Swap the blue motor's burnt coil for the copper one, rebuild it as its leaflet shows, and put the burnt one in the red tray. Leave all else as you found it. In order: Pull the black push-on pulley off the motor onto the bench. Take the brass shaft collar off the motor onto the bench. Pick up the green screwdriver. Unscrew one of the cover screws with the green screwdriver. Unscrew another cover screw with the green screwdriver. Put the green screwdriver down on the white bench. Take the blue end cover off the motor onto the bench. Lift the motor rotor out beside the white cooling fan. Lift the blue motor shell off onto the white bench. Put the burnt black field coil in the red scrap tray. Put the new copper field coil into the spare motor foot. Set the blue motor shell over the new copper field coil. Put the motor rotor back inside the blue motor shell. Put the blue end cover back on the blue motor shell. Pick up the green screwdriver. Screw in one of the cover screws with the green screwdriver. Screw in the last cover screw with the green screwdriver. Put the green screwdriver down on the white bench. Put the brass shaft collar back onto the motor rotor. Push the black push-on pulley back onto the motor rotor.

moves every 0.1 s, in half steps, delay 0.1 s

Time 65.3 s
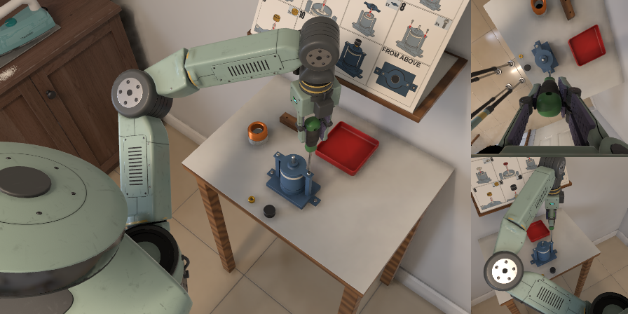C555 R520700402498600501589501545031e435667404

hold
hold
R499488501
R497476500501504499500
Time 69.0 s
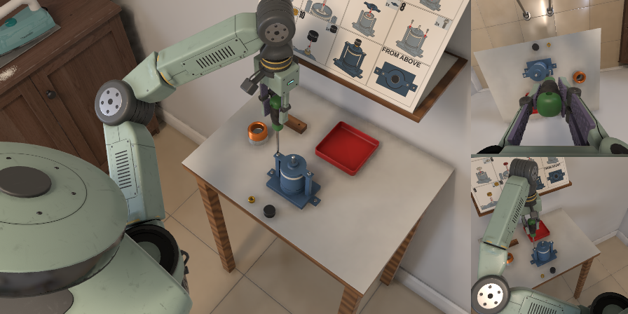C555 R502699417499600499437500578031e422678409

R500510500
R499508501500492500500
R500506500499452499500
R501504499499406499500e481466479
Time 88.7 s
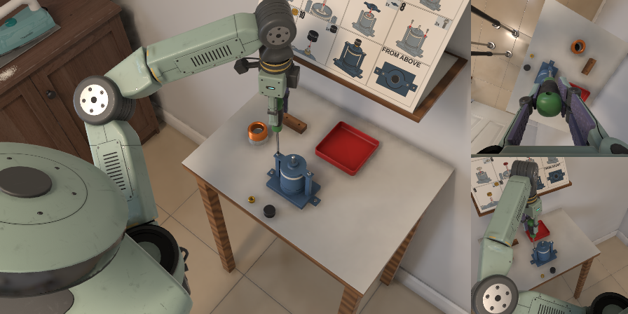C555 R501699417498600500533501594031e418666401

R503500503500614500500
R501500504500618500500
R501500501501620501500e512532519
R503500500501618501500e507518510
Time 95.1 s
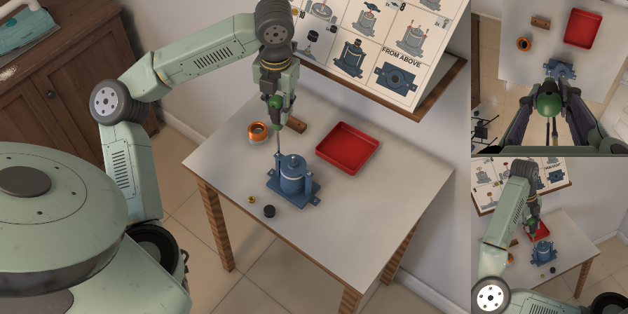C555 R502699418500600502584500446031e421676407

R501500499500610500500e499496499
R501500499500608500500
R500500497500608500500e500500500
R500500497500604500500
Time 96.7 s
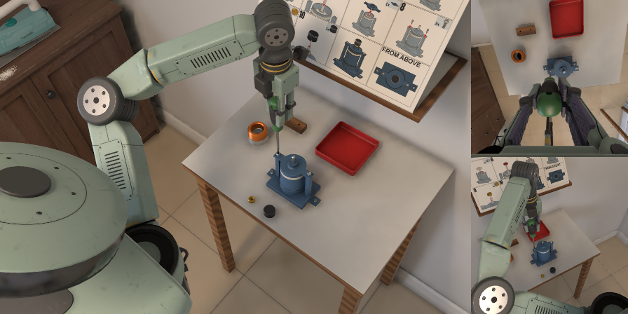C555 R502700418501600502573501432031e418669403

R497504500499388499500e500500500
R499504499499390499500e501502501
R499504499499390499500e501502501
R499504499499388499500e501498499
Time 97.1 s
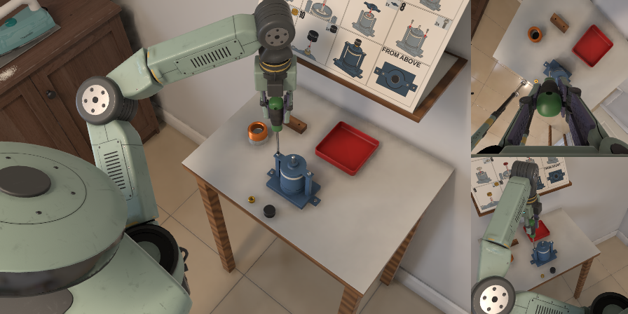C555 R502700418499600502600500504031e418668402

R499504499499386499500e501502501
R500504497500394500500e500496497
R501504499500432500500
hold
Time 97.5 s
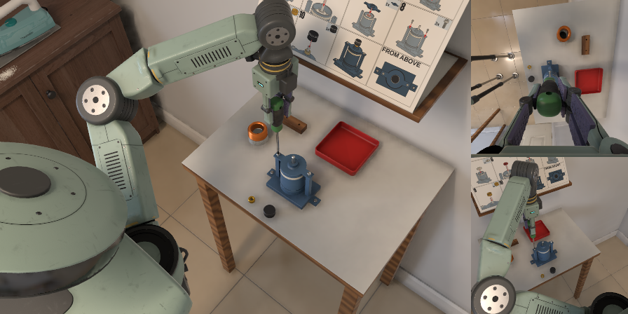C555 R501700418498600501563500578031e418667401

R500504500499494499500
hold
hold
R500488500
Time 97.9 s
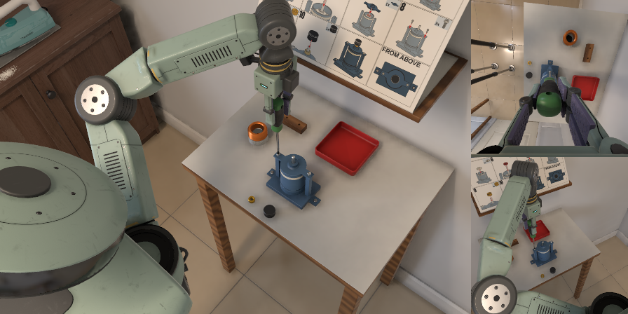C555 R501700418498600501559500581031e418666401

R503474500500506500500
R514472498503530500500
R527480494505558503500
R539490492508584506500
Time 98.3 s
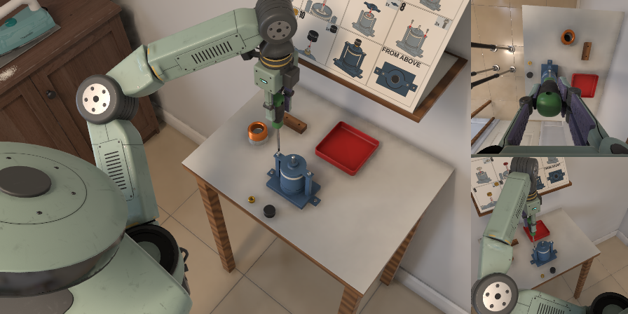C555 R502696418498600502566500576031e420666401

R544494490509604508500
R546498488508614509500
R546502486507616510500e551532524
R543506485507614510500
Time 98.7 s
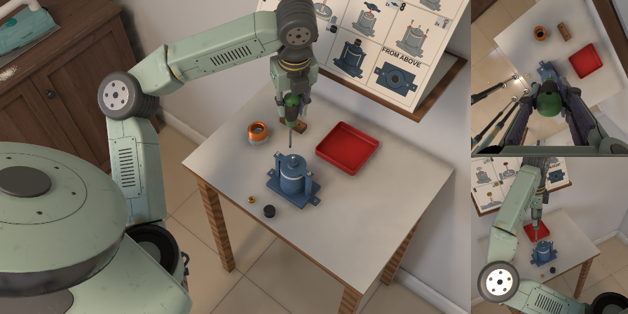C555 R512695415497599510600502506031e432671406

R542512484507618510500
R541514482505618512500e528514507
R539520481504618513500e524510506
R538524479504618513500e526520509
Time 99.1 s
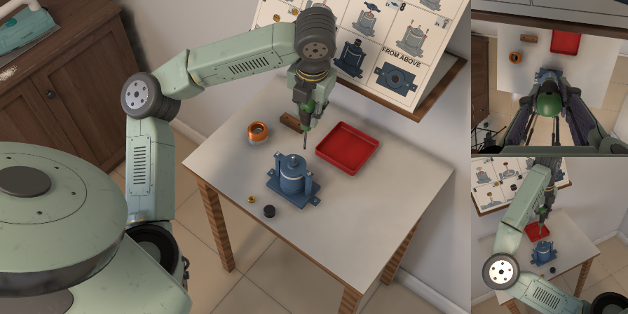C555 R520697412500599515578509438031e438674408

R537532478502618514500e524518508
R537540478502616520500e530510503
R535546476501614526500e541516504
R535558476502612533500e548506497
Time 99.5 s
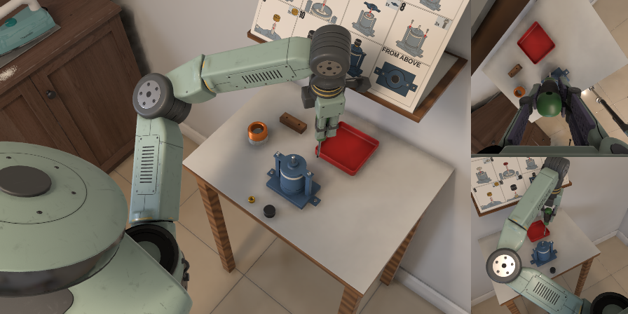C555 R528705408501599516494516401031e446678410

R535566479508610539500e556498490
R534574478516606545500
R531578478524598545500
R525574483526578538500
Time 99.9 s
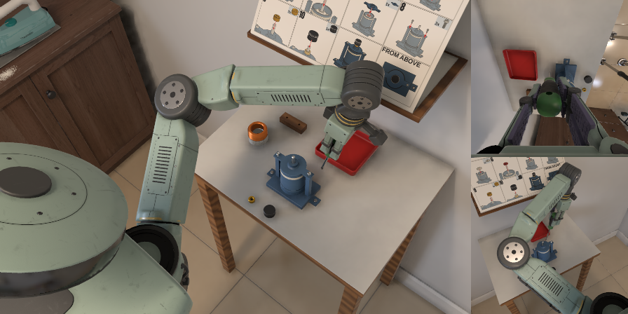C555 R535717403489596524429510430031e456678409

R518562487521554527500
R511550488509528510500
R507542483497512500500
R509540471481502493500
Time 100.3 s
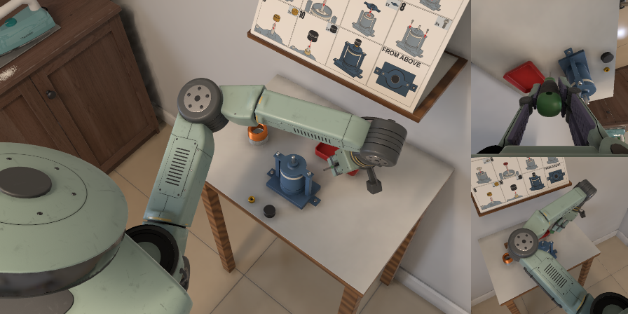C555 R539732400485589544405500468031e465682408

R511542455469500490500e494528514
R516556448460500488500e485528516
R514562453457498488500e480540520
R513564461458498486500
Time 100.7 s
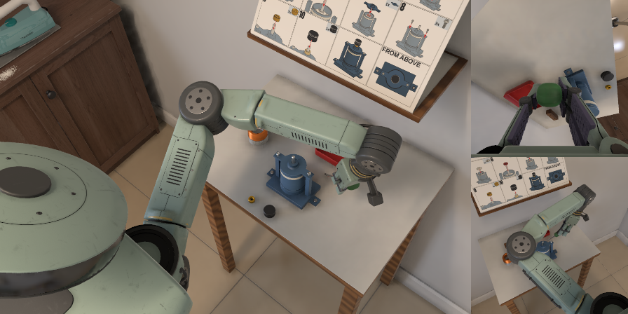C555 R542740392491595528405500468031e464686409

R512566465460500485500
R509560474469500490500
R505548482482498495500
R504542486490498498500
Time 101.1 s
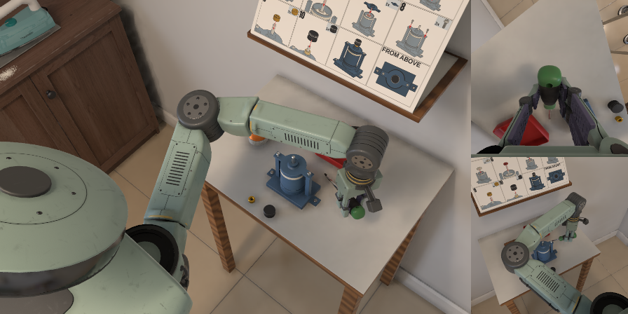C555 R544754385499600503405500468031e460699414

R503538489
R502538493
R502534493
R500522497
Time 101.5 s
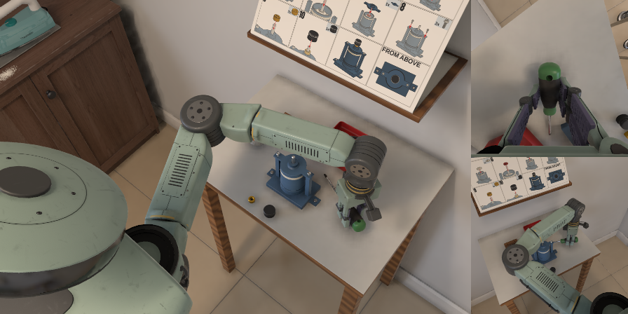C555 R545762383500600501405500468031e461703415

hold
R500502500
R500502500
R500502500497500500515
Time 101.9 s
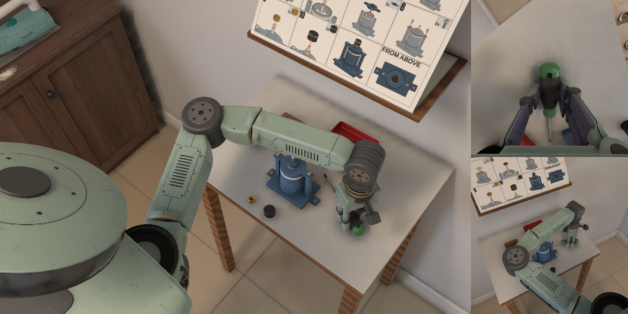C555 R545763382500600501405500468030e461704415

R500502500497500500514
hold
hold
hold
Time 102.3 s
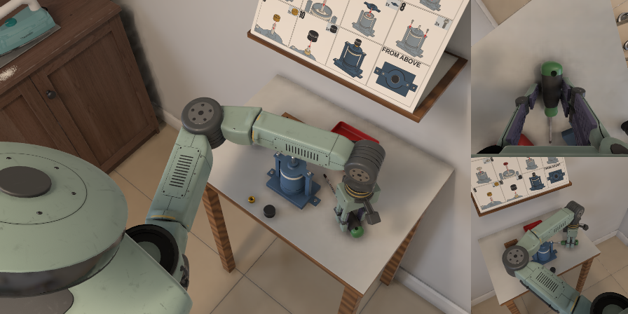C555 R545764382500600500405500468045e461704415

hold
R500476500500500500537
R499450501
R493424507500496500500
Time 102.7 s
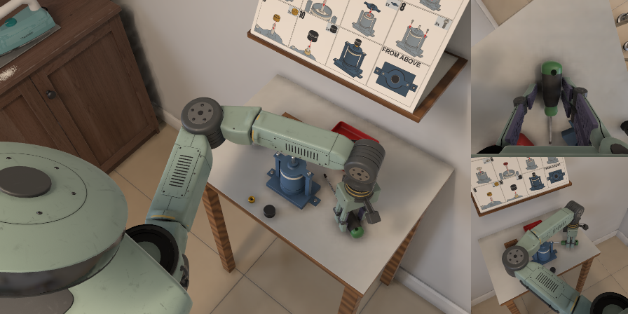C555 R545762382500600500405500468045e461703415

R482412516500492500500
R463416531500484500500
R447426542500476500500
R436434552500472500500
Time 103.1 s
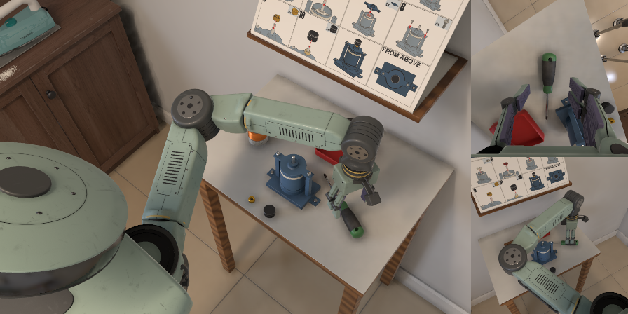C555 R539743387500600500408500460079e452693414

R433442554500472500500
R427452560499468501500
R424464560500466503500
R426478561501466501500
